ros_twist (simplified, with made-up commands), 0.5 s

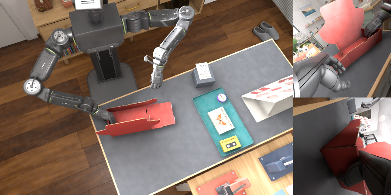R 544 -82 21, 55 -4 -84, 17 98 6, 4, tips 10 31 103, 17 47 103, 4 48 104, -10 49 102, -23 50 92. L 404 223 118, 0 -22 -98, -96 26 -6, 26, tips 13 -20 104, 17 -58 105, 4 -59 105, -10 -59 102, -23 -61 92. Base. Camera 961 -17 1440, -34 13 -93, 29 96 3

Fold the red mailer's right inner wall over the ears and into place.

right_twist: {linear: {x: 0.001, y: 0.000, z: -0.001}, angular: {x: 0.00, y: 0.00, z: 0.00}}
right_gripper: {position: 0.000}
right_thumb: {thumb_x: 0.000, thumb_y: 0.000, thumb_z: 0.000}
right_index: {index_x: 0.000, index_y: -0.002, index_z: -0.001}
right_middle: {middle_x: 0.000, middle_y: 0.000, middle_z: 0.000}
right_ring: {ring_x: 0.000, ring_y: 0.000, ring_z: 0.000}
right_little: {little_x: 0.000, little_y: -0.003, little_z: 0.000}
left_twist: {linear: {x: 0.050, y: -0.002, z: -0.075}, angular: {x: 0.15, y: 0.00, z: -0.09}}
left_gripper: {position: 0.054}
left_thumb: {thumb_x: 0.000, thumb_y: 0.027, thumb_z: -0.001}
left_index: {index_x: 0.000, index_y: -0.029, index_z: 0.000}
left_middle: {middle_x: 0.000, middle_y: -0.027, middle_z: 0.000}
left_ring: {ring_x: 0.000, ring_y: -0.027, ring_z: 0.000}
left_little: {little_x: 0.000, little_y: -0.027, little_z: 0.000}
cmd_vel: {linear: {x: 0.000, y: 0.000}, angular: {z: 0.000}}
